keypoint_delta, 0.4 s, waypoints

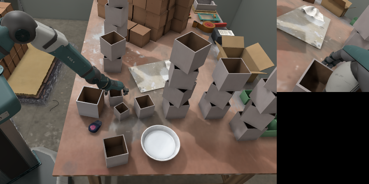R -59 857 756, -7 97 22, 98 3 20, 86, tips 15 -3 124, 21 98 126, 4 97 125. Base. Camera 1709, 6 74 67, 100 -8 0

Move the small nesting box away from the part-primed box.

R499500499524500506477499496t500514500i500489500m500487500 B500500500
